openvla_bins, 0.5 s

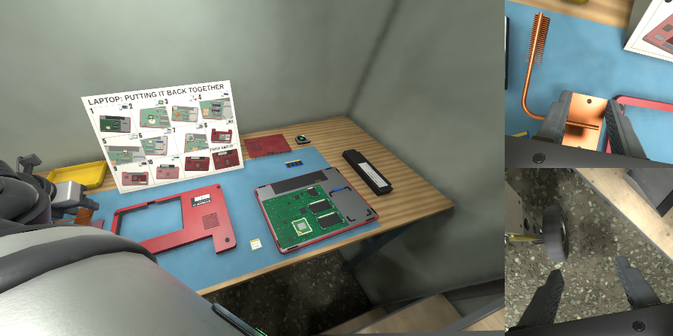R 212 784 432, 12 60 79, 94 19 -28, 60. L -449 107 481, -9 41 91, 96 -21 20, 39. Base. Head 28 47. Camera 1348, 0 -68 -73

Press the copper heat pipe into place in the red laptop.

128 128 128 128 128 128 138 172 117 138 128 127 127 62 128 128 128 128 128
